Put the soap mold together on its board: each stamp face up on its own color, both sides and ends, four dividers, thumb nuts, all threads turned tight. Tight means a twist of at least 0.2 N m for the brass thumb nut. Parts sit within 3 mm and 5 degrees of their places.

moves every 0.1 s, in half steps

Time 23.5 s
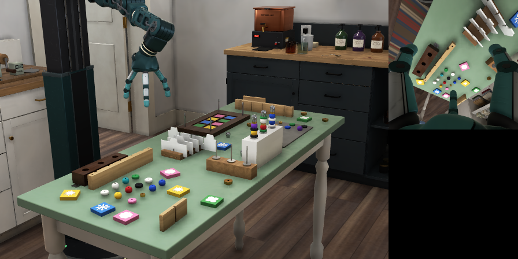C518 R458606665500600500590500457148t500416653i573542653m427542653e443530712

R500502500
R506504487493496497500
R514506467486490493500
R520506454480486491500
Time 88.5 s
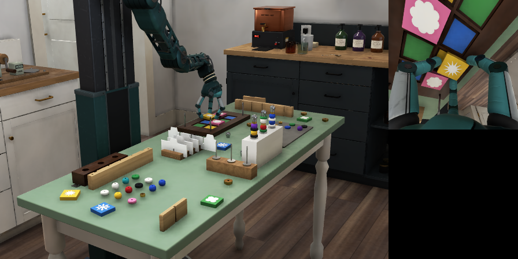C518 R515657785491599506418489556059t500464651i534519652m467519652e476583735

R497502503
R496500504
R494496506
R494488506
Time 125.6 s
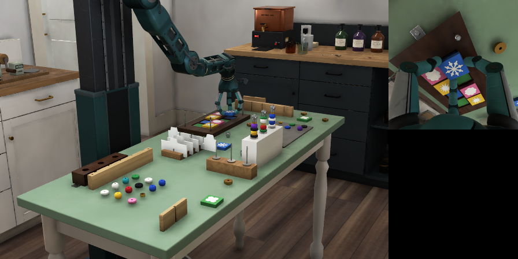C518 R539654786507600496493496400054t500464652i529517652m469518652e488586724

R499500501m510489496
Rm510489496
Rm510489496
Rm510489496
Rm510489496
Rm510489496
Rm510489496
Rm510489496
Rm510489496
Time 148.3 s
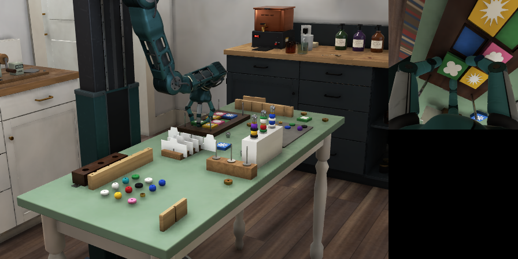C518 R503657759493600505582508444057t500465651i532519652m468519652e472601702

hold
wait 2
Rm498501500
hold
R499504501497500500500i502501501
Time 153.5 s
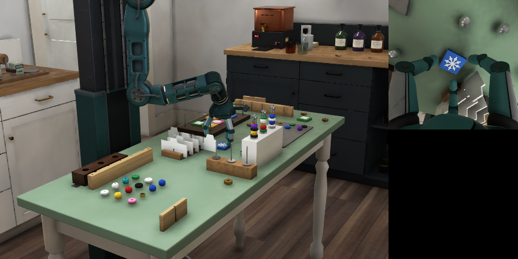C518 R524657696500600500448500415069t500458652i537521652m463521653e447606683

R497528503
R499522501t500503500i498499500m502499500
R499516501t500508500i493496500m507496500
R500512503t500511500i490494500m510494500
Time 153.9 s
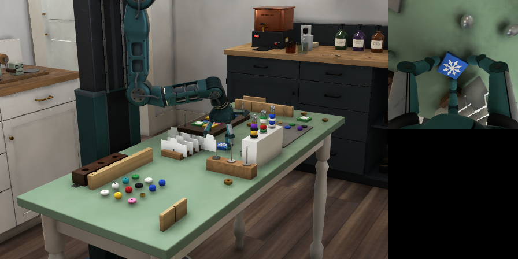C518 R525661696500600500448500414064t500460652i535520652m465520653e447606683

Rt500503499i496498499m504497499
R497502503t500504499i493496498m508496498
Rt500506498i489494496m511494496
Rt500507498
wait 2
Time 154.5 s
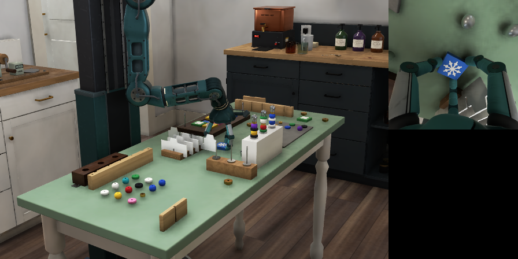C518 R525661696500600500448500414054t500467652i531518652m469518652e447606683

R499486504500498500500
R499472507500492500500
R498472514499476501500
R498478523499462501500
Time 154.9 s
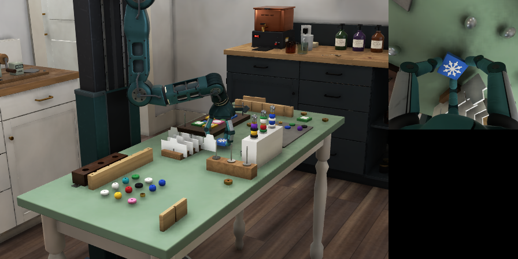C518 R524657697500600500456499410054t500467652i531518652m469518652e449606683

R501482531500450500500
R501486534499440499500
R500488538497436500500
R498488540499434501500
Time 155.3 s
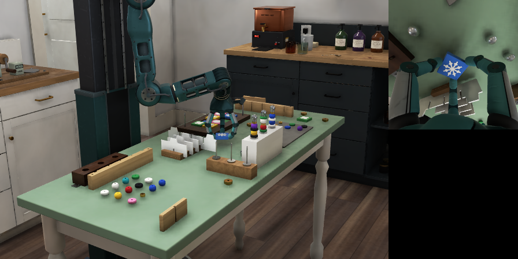C518 R525653704500600498497498400054t500467652i531518652m469518652e457606683

R501488542499434499500
R510488548500436494500
R529486563504438484500
R547484578508440474500
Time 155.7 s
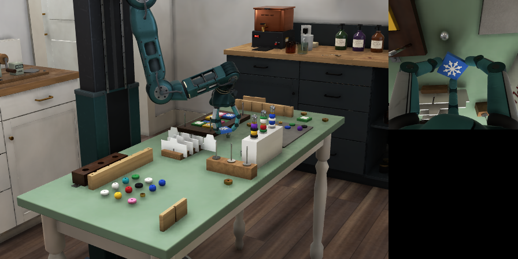C518 R528650715507600500545496411054t500467652i531518652m469518652e466605686

R550486586506442470500
R545488587503442470500
R536490584502442469500
R530490581502442469500
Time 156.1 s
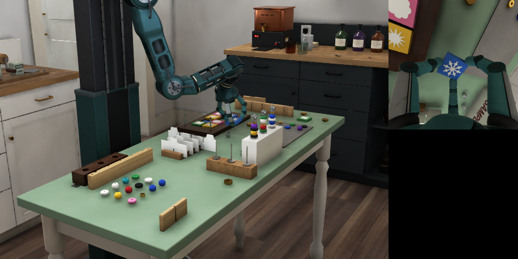C518 R539647734527596511577485438054t500467652i531518652m469518652e475602693

R523492574498440470500
R519492567494440469500
R514494563494442469500
R510496559491442469500
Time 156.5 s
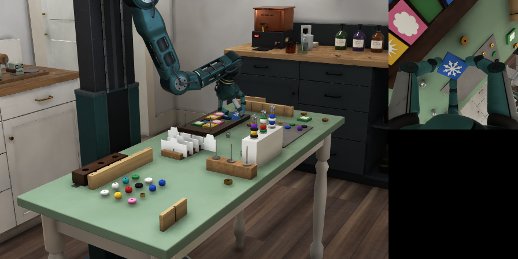C518 R544645749541588523590464478054t500467652i531518652m469518652e479600699

R504496554488442472500
R501498548487442473500i489495497m511495497
R498498545484440474500i489495497m511495497
R493500540482440475500i489495497m511495497
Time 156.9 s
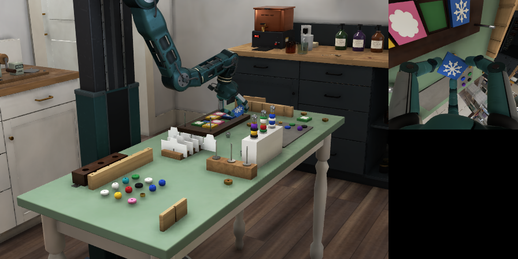C518 R545644760546582534581445522054t500467652i531518652m469518652e480598705

R487500537481440479500i489495497m511495497
R484502534480440481500i489495497m511495497
R480504530477440481500i489495497m511495497
R475506526477440484500i489495497m511495497
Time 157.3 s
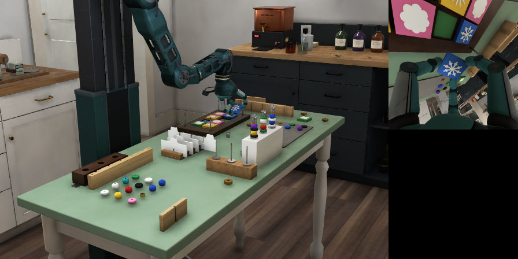C518 R542644767541581542552442562054t500467652i531518652m469518652e479597710

R472506523474440487500i489496497m511495497
R468506519471440489500i489496497m511496497
R462506517472440492500i489496497m511496497
R457508514472440495500i489496497m511496497
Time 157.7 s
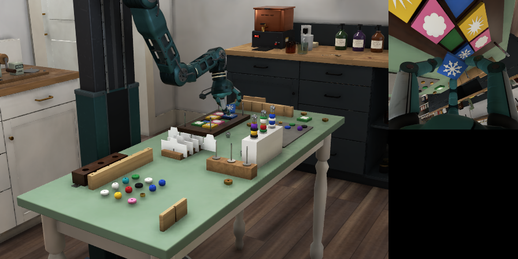C518 R536645771530586541517452586054t500467652i531518652m469518652e477596714

R452508510472440498500i489496497m511496497
R449508507472442501500i489496497m511496497
R445508503469442504500i489496497m511496497
R441510499469442506500i489496497m511496497
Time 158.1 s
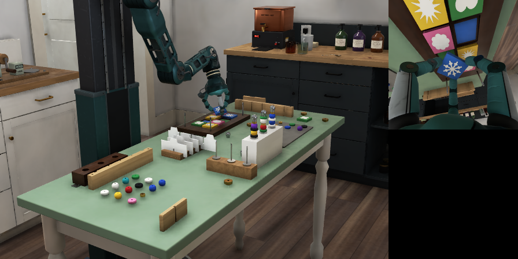C518 R526647773514594532476472593054t500467652i531518652m469518652e474595718

R436512492469442512500i489496497m511496497
R436512489471444513500i489496497m511496497
R448510497478448512500i489496497m511496497
R463512507487454507500i489496497m512496497
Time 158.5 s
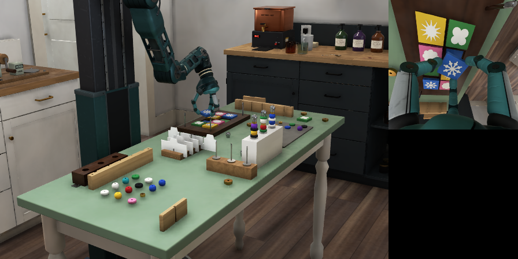C518 R511649770495599511436489576054t500467652i531518652m469518652e471595720

R478512515496462504500i488496497m512496497
R486514517499468501500i488496497m512496497
R492516514500478500500i488496497m512496497
R496516510501486501500i488496497m512496497
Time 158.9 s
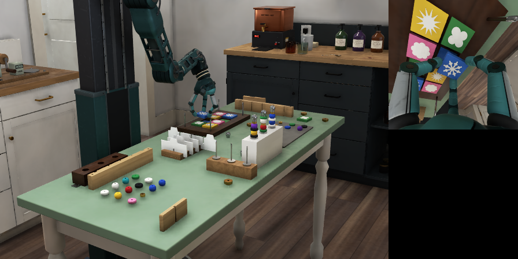C518 R508651773491599507420489559054t500467652i531518652m469518652e469595721

R497512506i488496497m512496497
Ri488496497m512496497
Ri488496497m512496497
Ri488496497m512496497
Ri488496497m512496497
Rt500505499i488496497m512496497
Ri488496497m512496497
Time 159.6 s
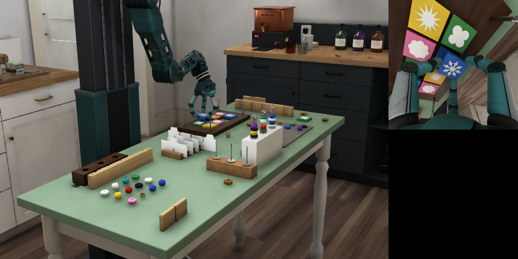C518 R507653773490599507418488556054t500467652i531518652m469518652e469595721

Ri488496497m512496497
Ri488496497m512496497
Ri488496497m512496497
Ri488496497m512496497
Ri488496497m512496497
R499510501i488496497m512496497
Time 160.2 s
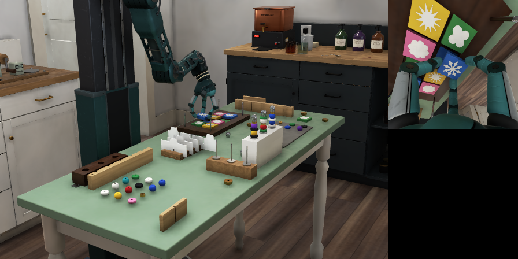C518 R507653773490599507418488556054t500466652i531518652m469518652e469595721

R496518502i488496497m512496497
R496518502499500499500i488496497m512496497
R499516501i488497497m512496497
R500512503i488497497m512496497
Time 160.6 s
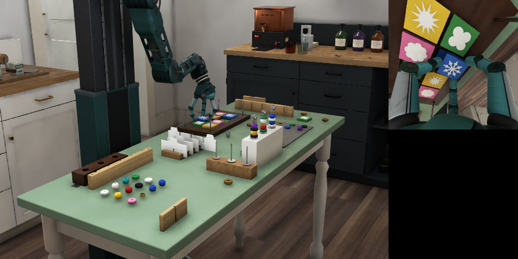C518 R507657773491599506418489556054t500466652i531518652m469518652e469595721

R499508501i488497497m512496497
Ri488497497m512496497
Ri488497497m512496497
Ri488497497m512496497
Ri488497497m512496497
Ri488497497m512496497
Ri488497497m512496497
Ri488497497m512496497
Ri488497497m512497497
Rt500503499i491497498m509497498
R497502503t500501499i497499499m503499499
Rt500499500i501500500m499500500
Rt500499500i501501500m499501500
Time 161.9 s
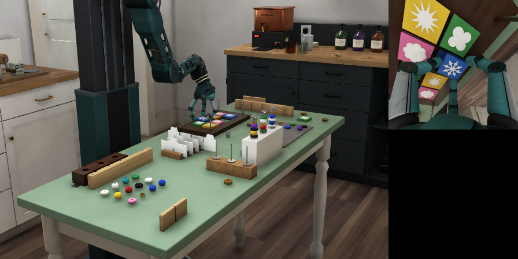C518 R507657773491599506418489556056t500466652i532519652m468519652e469595721

Rt500498500i501501500m499501500
Rt500497500i502501500m498501500
Rt500498500
hold
Rt500498500
hold
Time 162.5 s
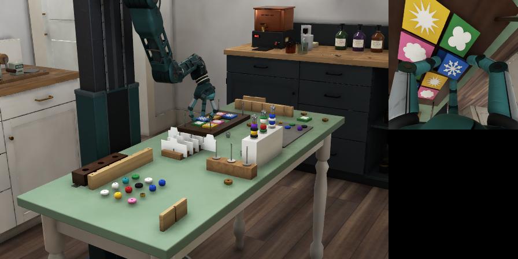C518 R507657773491599506418489556062t500462652i534520652m466520652e469595721

hold
hold
R497502503
R496498504t500499500
R494492506
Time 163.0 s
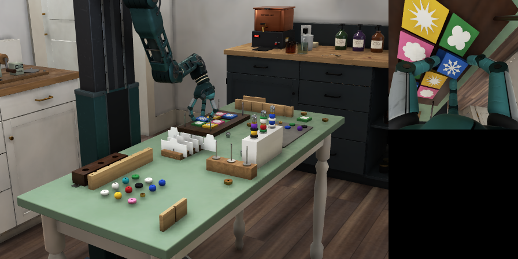C518 R507657774491599506418489556063t500461652i535520652m466520652e469595721

R493482504
R494476506
R500482511500500492500t500500501
R505490518501500482500
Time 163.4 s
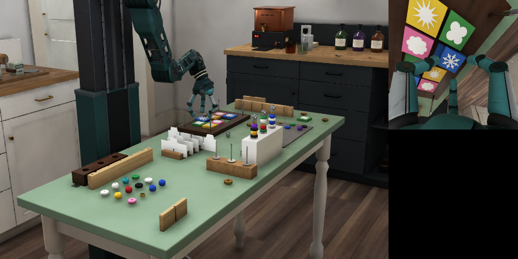C518 R507652775495600507418492556063t500460652i535520652m466520652e468595722

R502496527501500476500
R498500534502500474500
R498506534502500474500
R498510528502500477500
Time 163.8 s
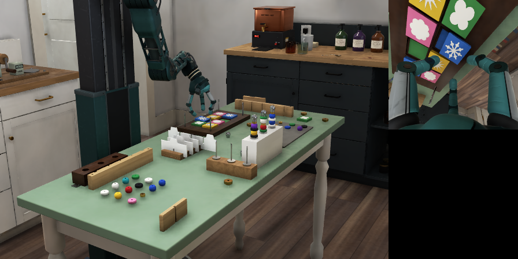C518 R507652782514599508418507556063t500460653i535520652m466520652e465593725

R499512516501500487500
R504514504
R510510496
R513506493500502500500
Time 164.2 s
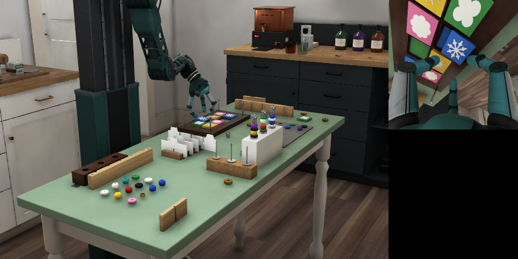C518 R509653782517598508418510556063t500460653i535520652m466520652e464593726

R514504491
R515504490
R514504491
R511504494
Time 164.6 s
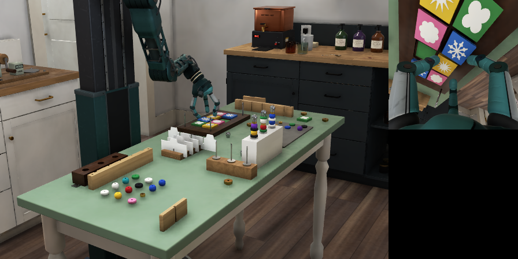C518 R513654780517598508418510557063t500460653i535520652m466520652e465594724

R507502496
R503502497
R497498503499500501500
R493492507497500503500
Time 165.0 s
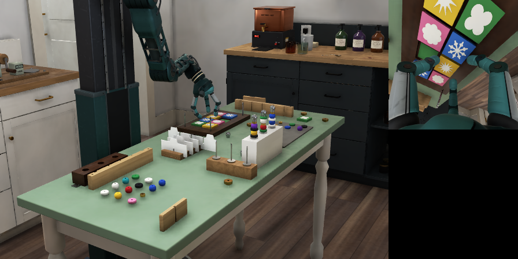C518 R513653779517598508418509557063t500460653i535520652m466520652e466594724

R492486509496500507500
R492484509496500510500
R496490507496500507500
hold
